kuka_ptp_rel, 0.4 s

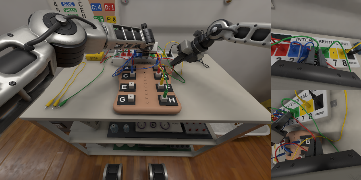R joints 105 49 -109 84 -67 51 25, 580 -201 72, 36 44 -82, 13 -90 -42, 2. L joints 101 -10 -122 45 -106 41 66, 700 -68 77, 78 -12 -62, -15 -99 0, 10. Torso joints 231. Base. Head 0 46. Camera 119 0 345, 70 0 -72, 0 -100 0

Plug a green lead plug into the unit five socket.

R: PTP_REL {A1 0.23, A2 0.21, A3 -0.05, A4 0.44, A5 -0.19, A6 -0.05, A7 0.28}
R: GRIP(0.0)
L: PTP_REL {A1 1.19, A2 0.20, A3 1.11, A4 -0.20, A5 1.19, A6 0.95, A7 -1.75}
L: GRIP(0.0)
